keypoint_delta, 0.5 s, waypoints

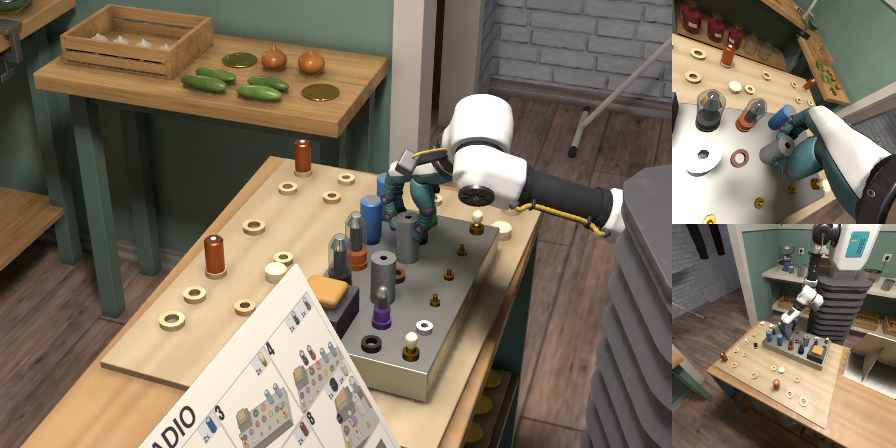R 100 766 1207, -3 100 1, -58 -3 82, 24, tips 14 26 124, 24 66 125, 5 65 125, -10 43 56, -22 42 51. Base. Camera 882, 0 53 85, 100 0 0

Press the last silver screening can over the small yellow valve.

R501513500494500511511501487t503529490i498485495m500488495r500500500l500500500 B500500500
